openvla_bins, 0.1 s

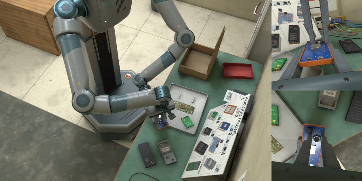R 120 154 1508, 2 52 86, -92 34 -18, 24. L 124 149 1541, 39 79 -48, -92 34 -18, 57. Camera 1428, -4 -56 -83

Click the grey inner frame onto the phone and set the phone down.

128 124 118 128 128 128 49 128 128 128 128 128 128 94
